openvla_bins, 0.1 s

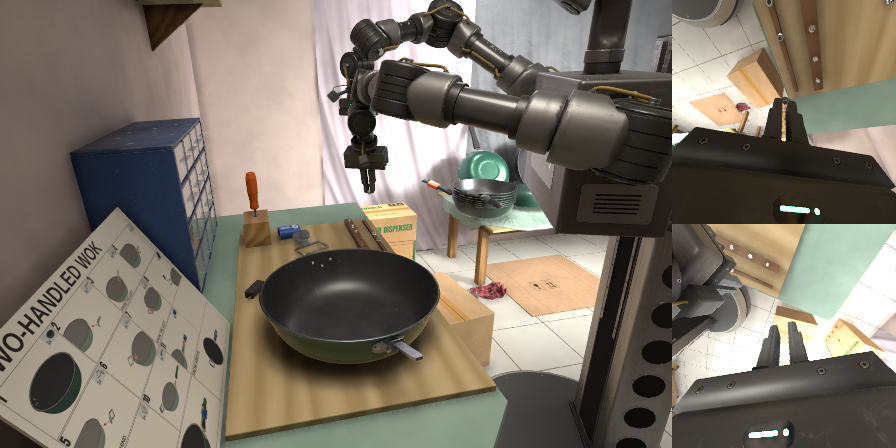R 69 -246 1221, 5 93 36, -72 -21 66, 13. L 94 -102 1162, 14 79 60, -94 -9 33, 7. Base. Camera 475, -5 -93 -36

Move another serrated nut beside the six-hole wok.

128 128 128 128 128 128 29 128 125 126 128 128 128 0 128 128 128
